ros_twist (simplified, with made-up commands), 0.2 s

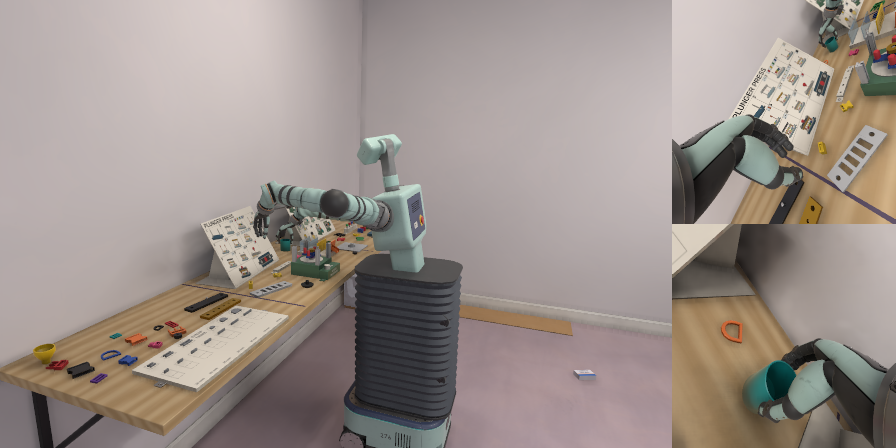R 702 -223 48, 0 0 -100, 97 25 0, 49, tips 13 8 105, 20 69 106, 5 69 105. L 465 388 251, 0 0 -100, -88 48 0, 23, tips 12 -22 105, 20 -57 105, 6 -57 105. Base. Camera -449 1860 687, 37 -90 -22, -92 -38 1

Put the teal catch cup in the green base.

right_twist: {linear: {x: 0.000, y: 0.000, z: 0.000}, angular: {x: 0.00, y: 0.00, z: 0.00}}
right_gripper: {position: 0.033}
right_thumb: {thumb_x: 0.000, thumb_y: 0.000, thumb_z: 0.000}
right_index: {index_x: 0.000, index_y: 0.000, index_z: 0.000}
right_middle: {middle_x: 0.000, middle_y: 0.000, middle_z: 0.000}
left_twist: {linear: {x: 0.000, y: 0.000, z: 0.000}, angular: {x: 0.00, y: 0.00, z: 0.00}}
left_gripper: {position: 0.023}
left_thumb: {thumb_x: 0.000, thumb_y: 0.000, thumb_z: 0.000}
left_index: {index_x: 0.000, index_y: 0.000, index_z: 0.000}
left_middle: {middle_x: 0.000, middle_y: 0.000, middle_z: 0.000}
cmd_vel: {linear: {x: 0.000, y: 0.000}, angular: {z: 0.00}}
